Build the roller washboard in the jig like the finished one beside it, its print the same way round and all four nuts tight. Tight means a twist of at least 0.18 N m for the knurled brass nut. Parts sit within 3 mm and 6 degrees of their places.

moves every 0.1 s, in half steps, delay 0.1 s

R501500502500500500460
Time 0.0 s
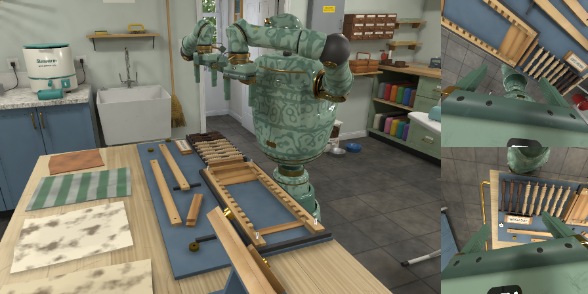C521 R482563606500600500563500422105e460534670 L514564520500600500437500578110e581520495

R497504504500512500460 L514502493499500503500
R490508507500532500460 L536504483496500506500
R483514510500552500460 L560506472493500508500
R479518512500566500500 L575510462492500511500
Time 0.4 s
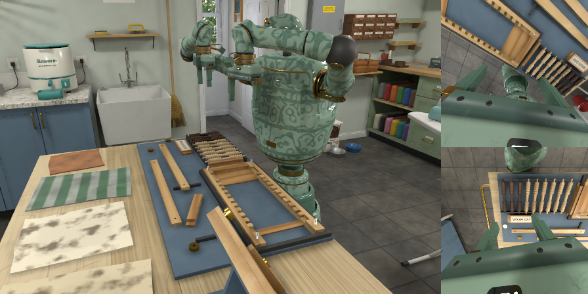C521 R480565607501600500544500410037e460536672 L521565516496600497437500578110e589522491

R476522514500572500500 L582512459490500511500
R476522514500572500500 L584512458490500511500
R476522516500572500500 L584510458490500511500
R476520516501572502500 L584510458490500511500
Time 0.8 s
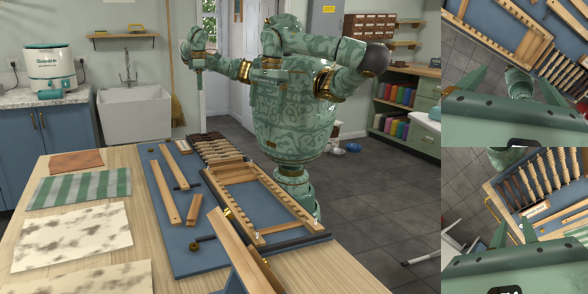C521 R474571611501600500483500401030e460542677 L541568506485598488437500578110e612528486

R475520516501572502500 L584512458490500511500
R474522515500574500500 L583512456490500511500
R476522514498574501500 L584512458490500511500
R476522516499572503500 L584510458490500511500
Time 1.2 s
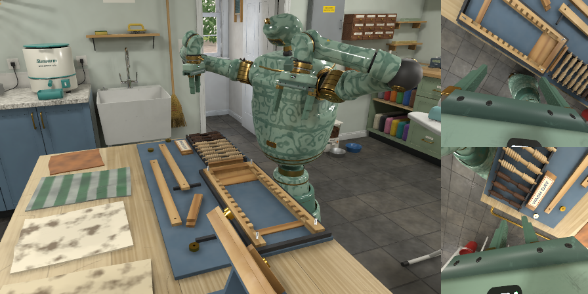C521 R468575613501600499438500421030e461546681 L557571498476595482438500578110e635541486

R476522516501572502500 L573508463492500511500
R474522515500572500500 L559508470493498508500
R474522515500572500500 L535506481
R474522515500572500500 L514502493498500501500
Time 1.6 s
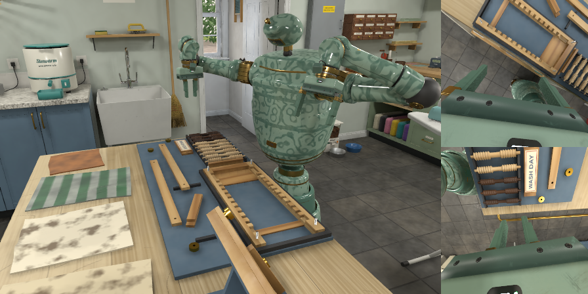C521 R463580616500600500406500465030e462550685 L570572492470593477437499578110e650552492

R474522515500574500500
R475522516500574500500
R474522515501572502500
R476520514499572503500
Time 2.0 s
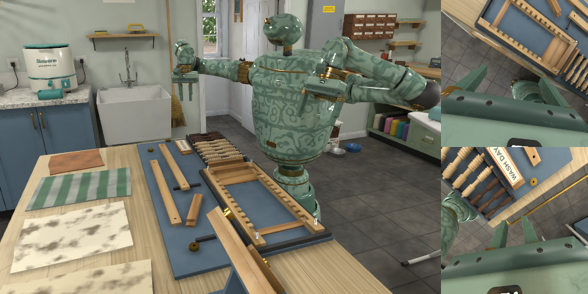C521 R457586620500600500402500520030e463554688 L570572492470593476437500578110e651553492

R476520514498572501500
R476522516500572500500
R478520515500566500500
R481514511500552500500
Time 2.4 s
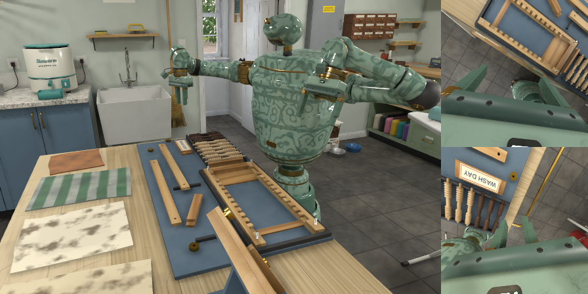C521 R452590623500600499426500568030e464557691 L570572492470593477437500578110e651553492

R487508506501532502500
R496504502501514502500
hold
hold
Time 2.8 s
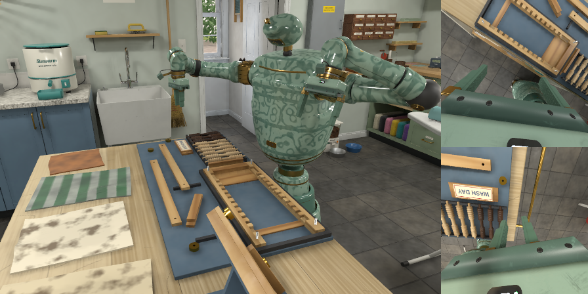C521 R450592623500600500438500578030e465558691 L570572492470593477437500578110e651553492

hold
B500502499
B501507497
B503514495
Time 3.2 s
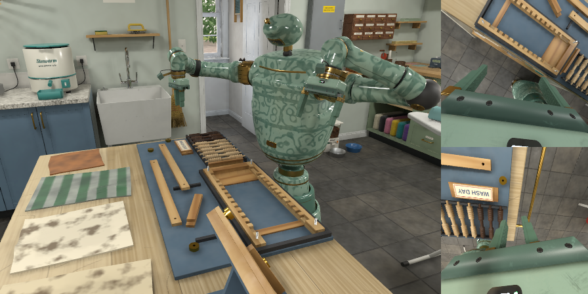C521 R450592623500600500438500578030e466558691 L570572491470593476438500578110e651553491

B504522492
B505529489
R502498499 B506535487
B508540485
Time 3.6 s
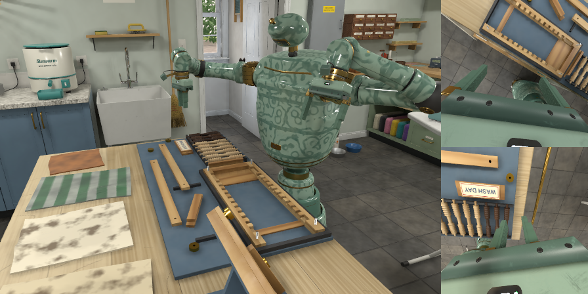C521 R458592615499600500440500580030e474558684 L573572479469593478440500580110e653553478

B509545482
B509550480
B510555479
B511559478
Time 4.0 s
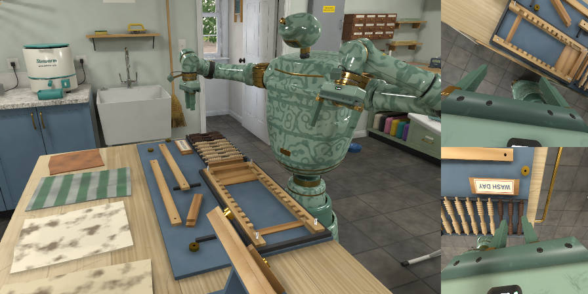C521 R469592602499600500446500584030e488558670 L575572459468593480446500584110e655553455

B512561477
B512563476
B513564475
B513565475
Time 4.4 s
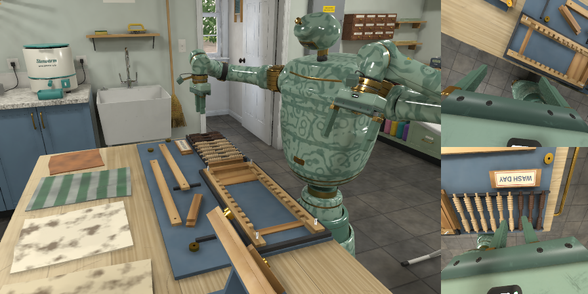C521 R479592588499600500451500587030e505558652 L576572438467593482451500587110e655553425

B512564475
B512563476
B512560477
B511558478
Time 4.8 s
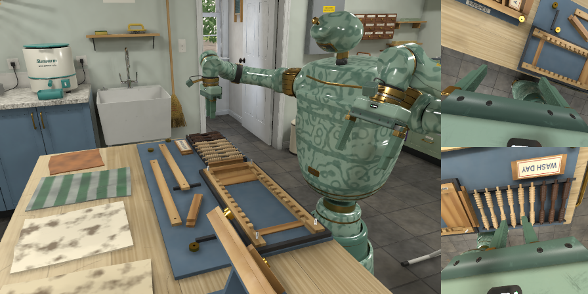C521 R492591568499600500459500591030e521558633 L576572411465593485459500591110e654553395

B510554479
B509550481
B508545483
B507540484
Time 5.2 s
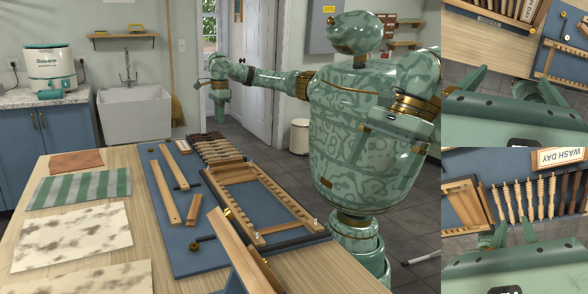C521 R499591554499600500464500593030e533558616 L574572392465593487464500593110e651553371

B507534487
B505527490
B504520492
B502514494
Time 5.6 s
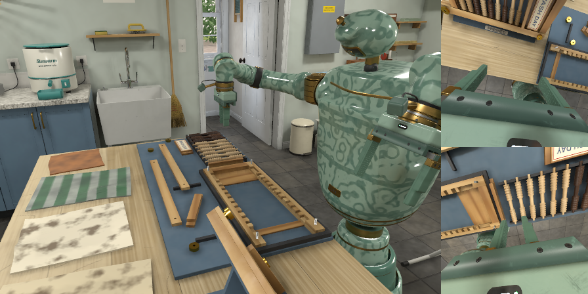C521 R502591547499600500466500594030e539558607 L573573383464593488466499594110e649553357

hold
hold
hold
hold
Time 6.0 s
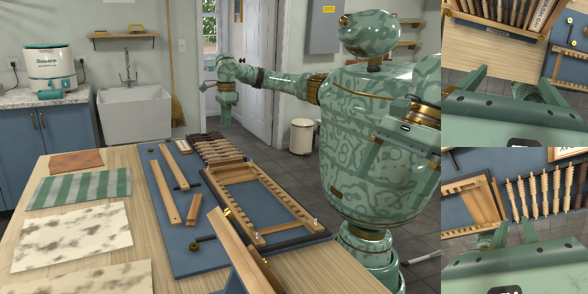C521 R503592547499600500467500594030e540558606 L572572382464593488467500594110e648553356

hold
hold
hold
hold
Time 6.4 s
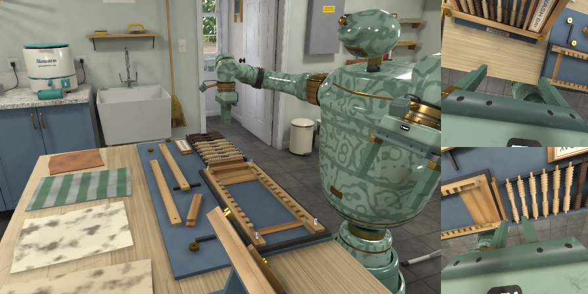C521 R503592547499600500467500594030e540558606 L572572382464593488467500594110e648553356

R500506500 L500506500
R500520500e496522500 L499520498e495522498
R500538500e493542499 L497538499e491544495
R497550499e491554500 L497550499e491554495
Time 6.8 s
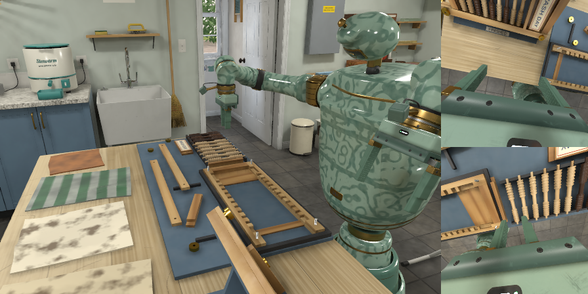C521 R503597547500600500467500594030e539563606 L572577382464593488467500594110e648558356

R497552499499500498500e494554501 L498554501e496552497
R502548499e494548501 L503548501500500500500e499548498
R503540501500500500500e495542503 L503540501e497542499
R501534502e495538503 L502534499e496538497
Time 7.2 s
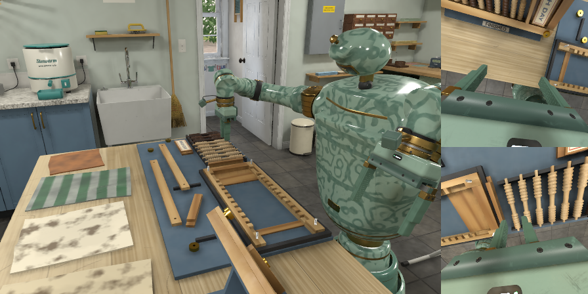C521 R503607546500600500467500594030e538573606 L572588382464593488467500594110e647569355

R503530501e496536502 L502530499e497536499
R503520501e495532503 L503522501e495532498
R503508501501500502500e496522500 L504508503e495522498
L503500501e496508500
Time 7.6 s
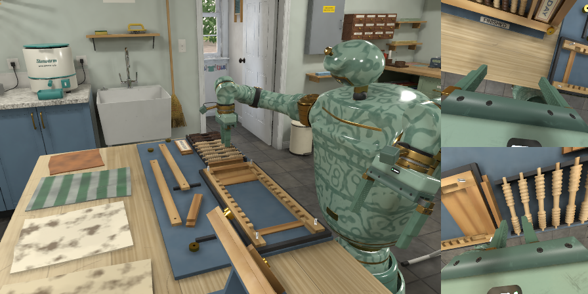C521 R503612547499600500467499594030e537580607 L572593382464593488467500594110e646575355

Le503500501
L503500501500500500500e500500500
R500500500 L500500500e500500500
hold
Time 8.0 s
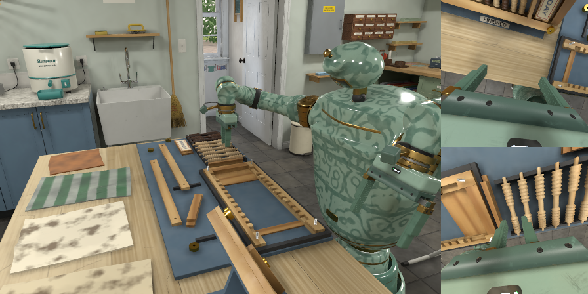C521 R503612547499600500467499594030e537580606 L572593382464593488467500594110e646575355

hold
R504516498499500498500
R503530496
R501532497
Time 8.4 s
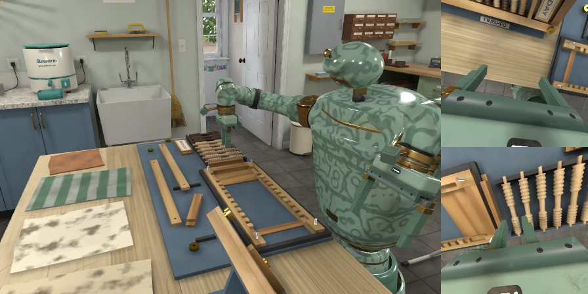C521 R503615546500600500467500594030e537581607 L572593382464593488467500594110e646575355

R502526499
R503514501
hold
hold
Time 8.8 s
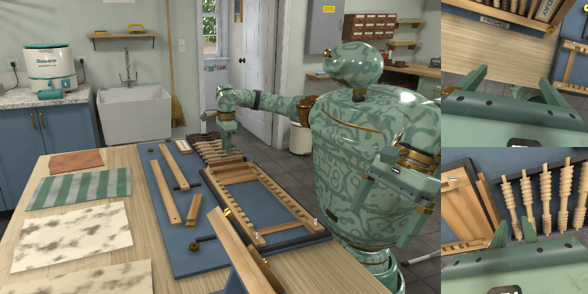C521 R503619546500600500467500594030e538582607 L572593382464593488467500594110e646575355

hold
hold
R499516498 L489502492502500490500
R497530495 L477504480506500480500
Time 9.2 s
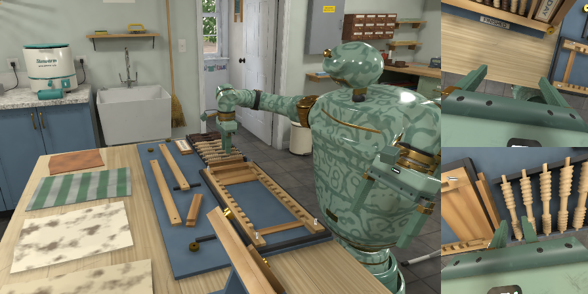C521 R503621546500600500467500594030e538582607 L571593381469594489467500594110e644575354

R496532495 L468504471510500473500
R499528498498500501500 L464504466511500468500
R502524499 L464504466511500466500
R500520500 L468504471508500470500
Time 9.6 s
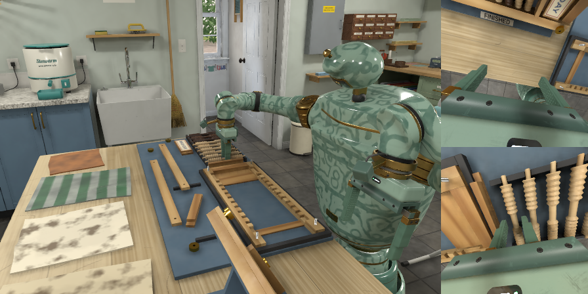C521 R503627545500600500467500594030e538584608 L563594373493600498467500594110e631570352

R500512500 L478512477506500480500e463486502
L487518486502500490500e485494501
L496512495
L499504498500500500500
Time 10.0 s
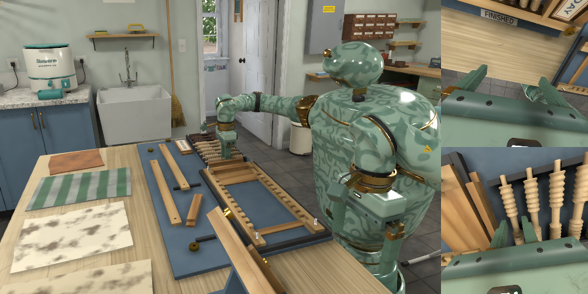C521 R503628545500600500467500594030e539584608 L561597371500600500467500594110e625568352

L500500500
R500500500500500500470
hold
hold
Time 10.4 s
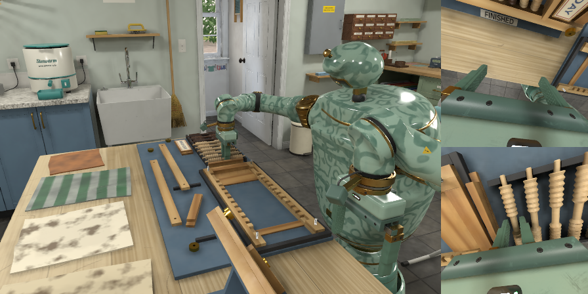C521 R503628545500600499467500594012e539584608 L560597371500600500467500594110e625569352

hold
R503494501
R502470499
R502444495
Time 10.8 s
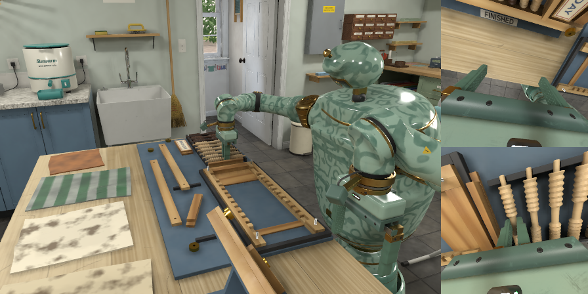C521 R503626545500600499467500594012e538584608 L560597371500600500467500594110e625569352

R511440466
R520452435
R528474414
R530492404
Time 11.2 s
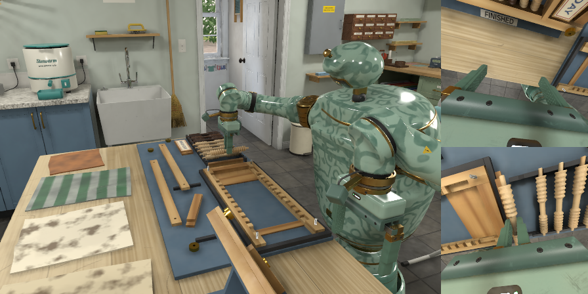C521 R508615530500600500467500594012e528584599 L560597371500600500467500594110e625569352

R533498401e434504425
R535498400e438494416
R533498401e445494411
R533500401e450498404
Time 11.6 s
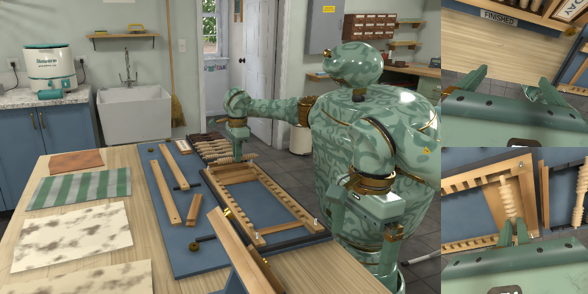C521 R514615511500600501467499594012e514584580 L560597371500600500467500594110e625568352

R532500399e456494401
R532500399e465494397
R533500401
R533500401
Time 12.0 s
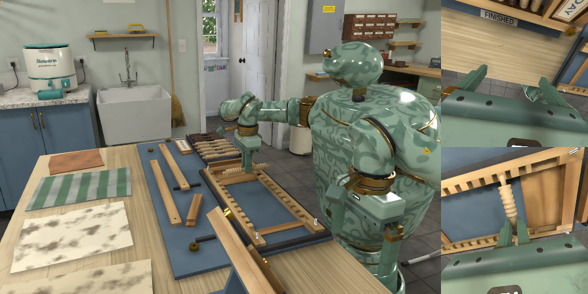C521 R522615487500600501467499594012e506582556 L560597371500600500467500594110e625568352

R532500399e489490397
R532500399e497486400
R532500399
R532498399
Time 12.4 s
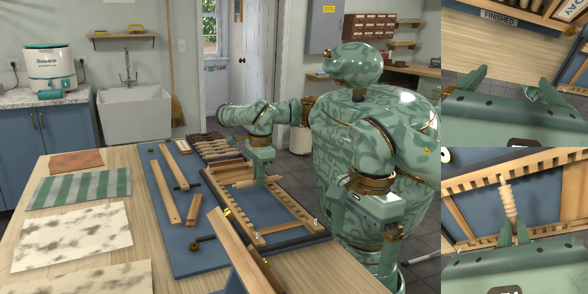C521 R529615467500600501467499594012e505580533 L560597371500600500467500594110e625569352

R531500401
R529502407
R523510423
R516520446
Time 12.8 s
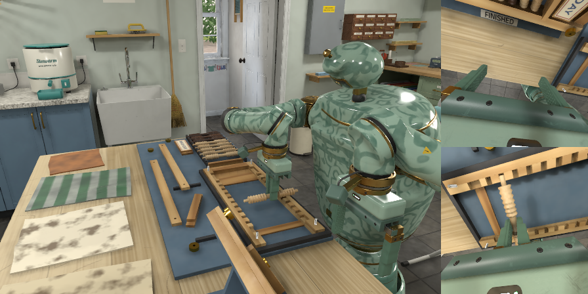C521 R535616448500600501467499594012e511578513 L560597371500600500467500594110e625569352

R508532470
R503536488
R501524497
hold
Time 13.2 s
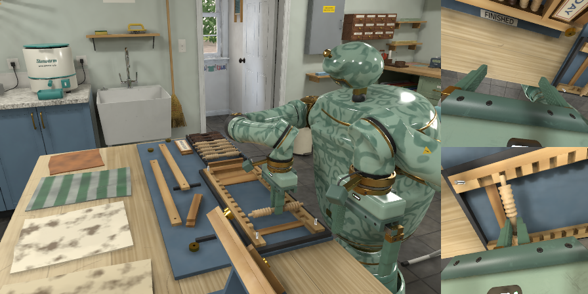C521 R537623443500600500467500594012e512583510 L560597371500600500467500594110e625569352

hold
hold
hold
hold
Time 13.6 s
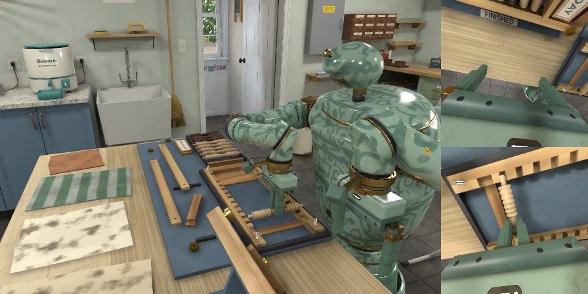C521 R536623443500600500467500594012e512583510 L560597371500600500467500594110e625569352

hold
L503498501
hold
hold
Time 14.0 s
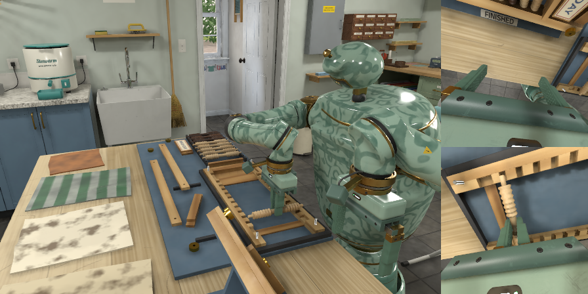C521 R536623443500600500467500594012e512583510 L561597371500600500467500594110e625569352

L501498502
hold
R500500500
R495500498
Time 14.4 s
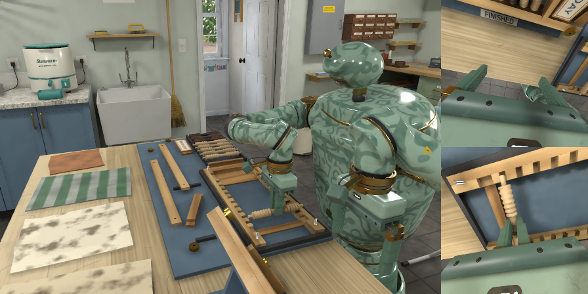C521 R536623443500600500467500594012e512583510 L561597371500600500467500594110e625568352

R492502497
R495502498
R498504501
R500508500e502514499
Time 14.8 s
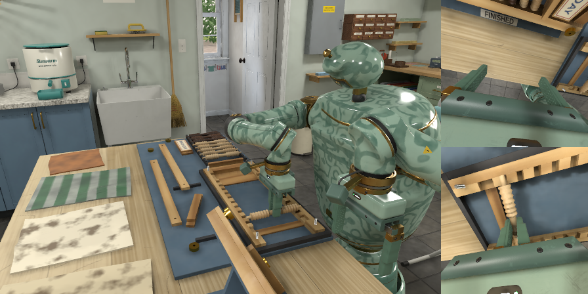C521 R535624443500600500467500594012e512583510 L561597371500600500467500594110e625568352

R500512500
R501514502
R501516502
R502512499
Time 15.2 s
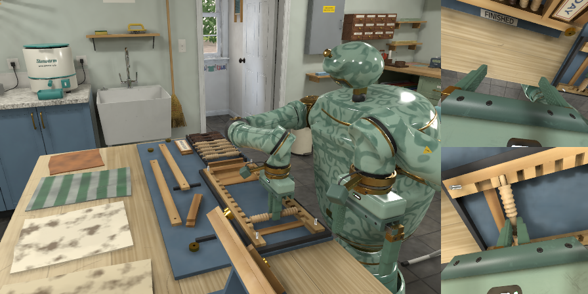C521 R535627443500600500467500594012e513586510 L561597371500600500467500594110e625568352

R502508499
R501504502
hold
hold
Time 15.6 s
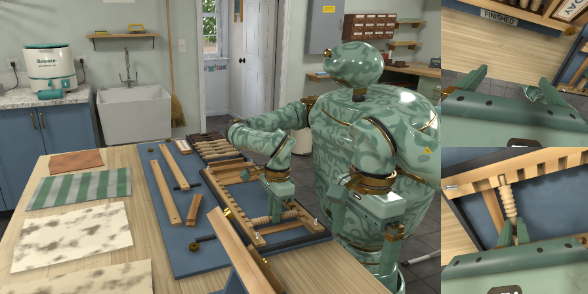C521 R535628443500600500467500594012e513587511 L561597371500600500467500594110e625568352

hold
R502500499500500500510
R502500499500500500509
hold
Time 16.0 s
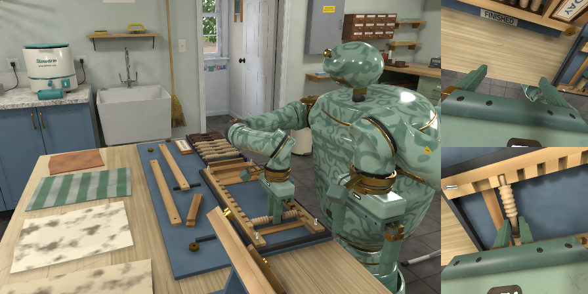C521 R535628443500600500467500594020e513587510 L561597371500600500467500594110e625568352

hold
R501482502
R499452503
R494440520
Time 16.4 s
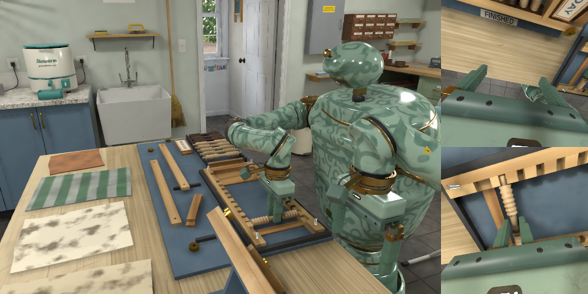C521 R535624443500600500467500594021e512584510 L561597371500600500467500594110e625568352

R485446553
R477464582500500500510
R470484596
R471496602e478508599
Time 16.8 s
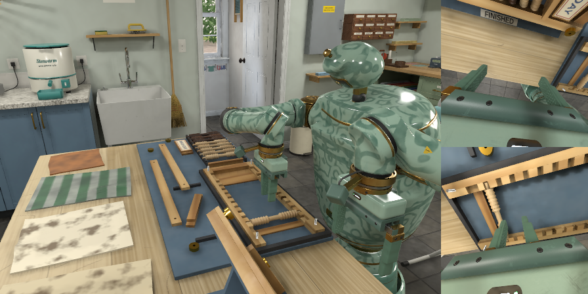C521 R529616461499600499467500594031e507579525 L561597371500600500467500594110e625568352

R470500605
R470500605
R470500605
R471500602
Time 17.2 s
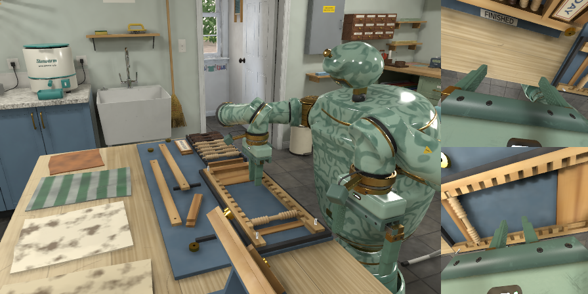C521 R522616484500600499467501594031e505580549 L561597371500600500467500594110e625568352

R471500602
R469500603
R470500605
R470500605502502499500e545500605
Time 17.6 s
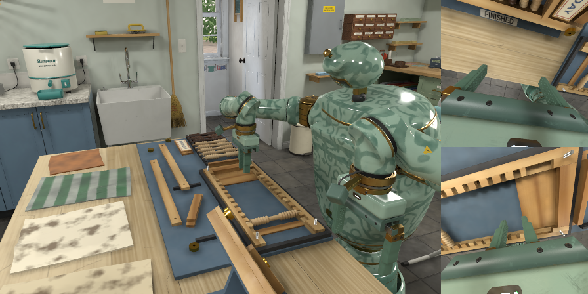C521 R515616506500600499467501594031e511579573 L561597371500600500467500594110e625568352

R470500605
R469500603
R467500604
R470500605
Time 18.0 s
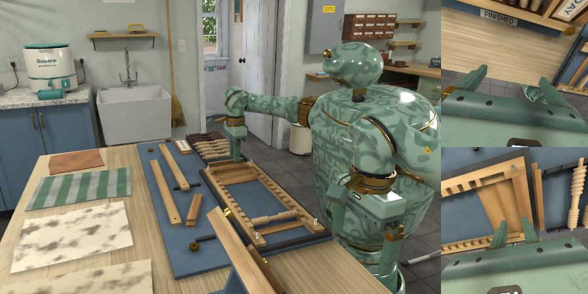C521 R508616528500600499468501595031e524579595 L561597371500600500467500594110e625569352

R470500605
R470498600
R471498598
R476506580
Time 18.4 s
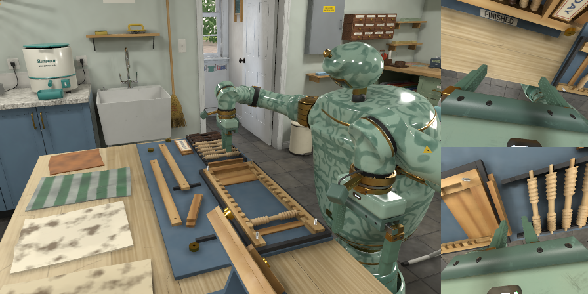C521 R502615547500600499468501595031e539578608 L561597371500600500467500594110e625569352

R484520552
R493520528
R498510510
hold
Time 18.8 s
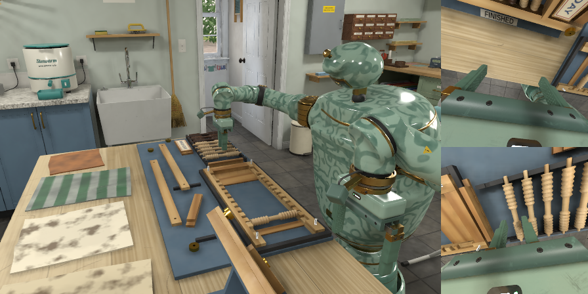C521 R500619555500600499468501595031e544578611 L561597371500600500467500594110e625569352

hold
hold
hold
R500514500
